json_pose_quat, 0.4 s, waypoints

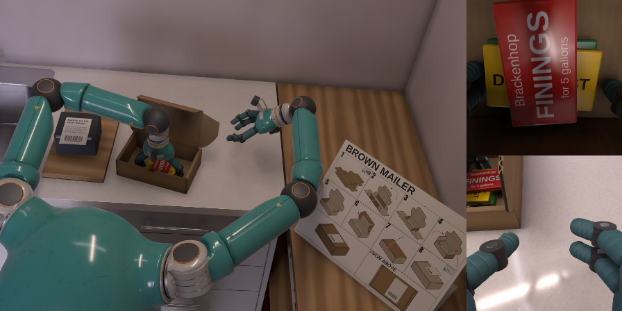R 626 -155 1037, -5 79 -62, 100 6 0, 45, tips 0 -32 146, 12 31 147, -12 31 146. L 473 15 929, 15 1 -99, 3 -100 0, 107, tips 0 62 146, 12 -61 147, -12 -63 145. Base. Camera -697 -504 2246, 70 18 -69, 34 -94 9
{"right": {"position": [0.626, -0.155, 1.037], "rotation": [0.319, -0.617, -0.655, -0.299], "gripper": 0.045, "thumb": [0.000, -0.032, 0.146], "index": [0.012, 0.031, 0.147], "middle": [-0.012, 0.031, 0.146]}, "left": {"position": [0.473, 0.015, 0.929], "rotation": [0.003, -0.997, -0.015, -0.073], "gripper": 0.107, "thumb": [0.000, 0.062, 0.146], "index": [0.012, -0.061, 0.147], "middle": [-0.012, -0.063, 0.145]}, "base": [0.000, 0.000, 0.000]}

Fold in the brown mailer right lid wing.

{"right": {"position": [0.618, -0.110, 1.034], "gripper": 0.042, "thumb": [0.000, -0.030, 0.146], "index": [0.012, 0.029, 0.147], "middle": [-0.012, 0.029, 0.146]}, "left": {"position": [0.472, 0.016, 0.917], "rotation": [0.010, -0.997, -0.013, -0.070], "gripper": 0.104, "thumb": [0.000, 0.061, 0.146], "index": [0.012, -0.060, 0.147], "middle": [-0.012, -0.060, 0.146]}}
